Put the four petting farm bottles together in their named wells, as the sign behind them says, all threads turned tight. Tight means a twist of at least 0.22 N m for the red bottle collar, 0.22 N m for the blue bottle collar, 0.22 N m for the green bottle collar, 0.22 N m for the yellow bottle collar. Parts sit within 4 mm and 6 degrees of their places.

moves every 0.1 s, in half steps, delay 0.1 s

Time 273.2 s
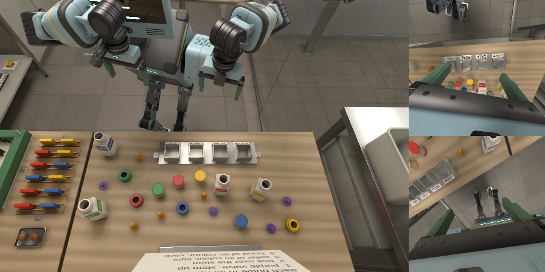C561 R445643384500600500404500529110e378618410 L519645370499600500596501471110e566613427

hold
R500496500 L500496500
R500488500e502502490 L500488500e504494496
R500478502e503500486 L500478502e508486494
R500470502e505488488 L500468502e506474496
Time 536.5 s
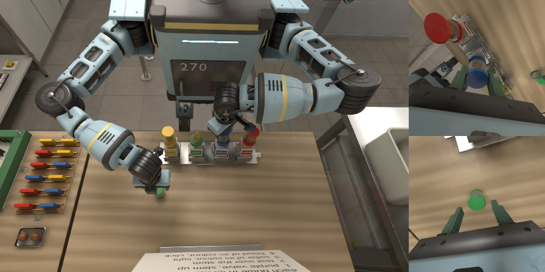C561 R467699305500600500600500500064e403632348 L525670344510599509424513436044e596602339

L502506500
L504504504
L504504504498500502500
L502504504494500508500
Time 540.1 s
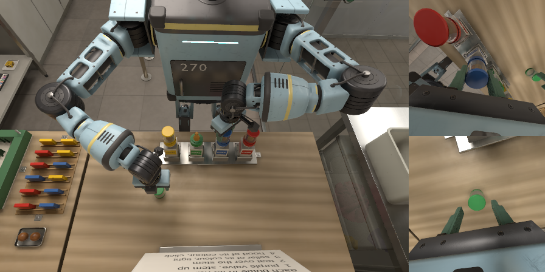C561 R467699305500600500600500500064e403632348 L526673345500600500424500436044e602604340

hold
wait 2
L500502500500500498513
hold
hold
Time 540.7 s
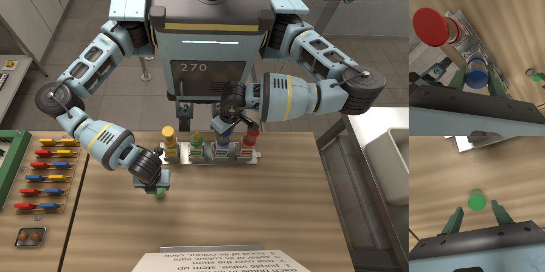C561 R467699305500600500600500500064e403632348 L526673345500600500424500436054e602604340

L500500500
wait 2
R500516500 L500480500
R500532502 L500458500
R500542502 L500448498
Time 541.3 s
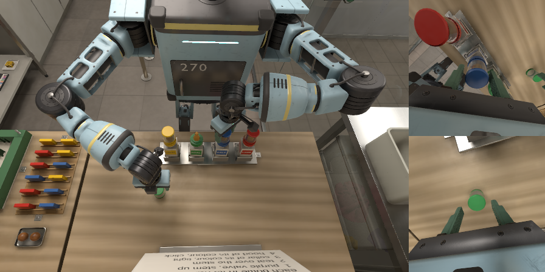C561 R467700305500600500600500500064e403633348 L526672345500600500424500436057e602603340

R500544502 L500446494
R500540500 L497450472
R500530500 L492456448e496480504
R500518500 L489460426e488484501
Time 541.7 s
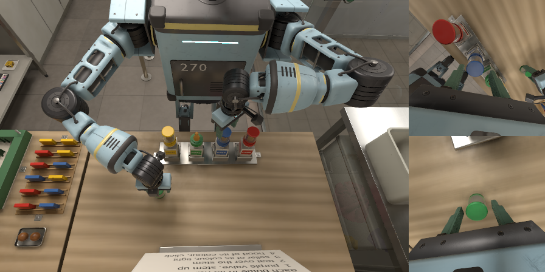C561 R467709305500600500600500500064e405637349 L525660343500600500424500436057e602598342

R500508500500500500470 L486458411e480488497
L486460409e474492495
L488462414e472492493
L491468428e474494493
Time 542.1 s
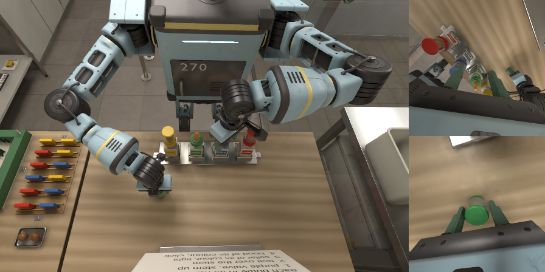C561 R467712305500600500600500500046e405638349 L523651324500600500424501436057e598595341

L491476444e476496493
L492480460e482494499
L497490476
L499496488
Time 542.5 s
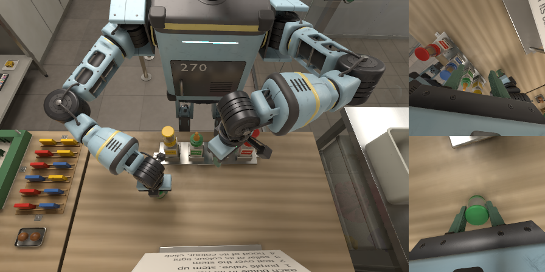C561 R467711305500600500600500500043e405638349 L521645312500600500424501436057e593594340

hold
L500500500
hold
hold
hold
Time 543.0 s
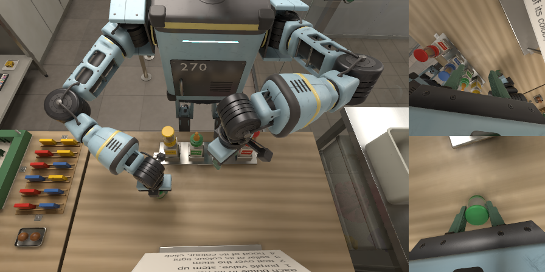C561 R467711305500600500600500500043e405638349 L521645310500600500423500436057e592594340

R500480500
R502458500
R504436502
R506422510
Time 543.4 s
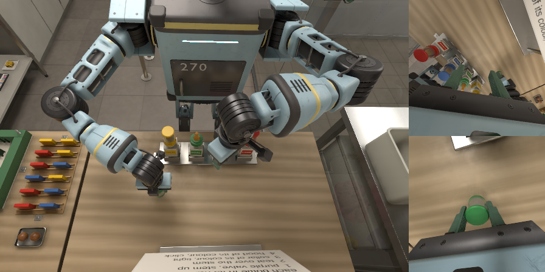C561 R467705305500600500600500500043e405636349 L521644310500600500423500436057e592594340

R515410517
R523406525
R530408533
R536414540e508456490
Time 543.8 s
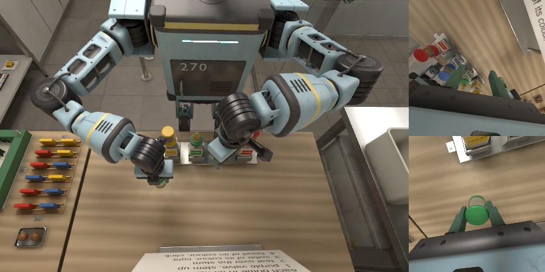C561 R471685310500600500600500500043e403628348 L521645310500600500423500436057e592594340

R544422548e515458487
R549430556e521464485
R555436560
R557446563
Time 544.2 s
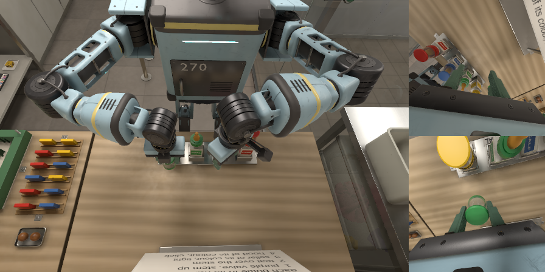C561 R481668321500600500600500500043e406619345 L521645310500600500423500436057e592594340

R559450567
R559458567
R557466565500500498500
R553476558
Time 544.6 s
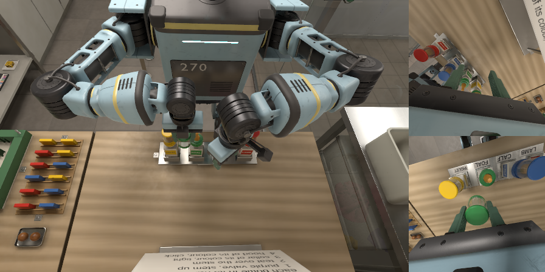C561 R493658336500600500600500500043e415613341 L521645310500600500423500436057e592594340

R540494546
R530510533
R517530519
R506546508
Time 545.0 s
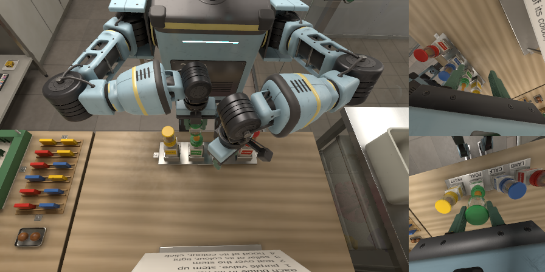C561 R501658346500600500600500500043e424611338 L521645310500600500423500436057e592594340

R500548502
R500538498
R500522498
R500510500
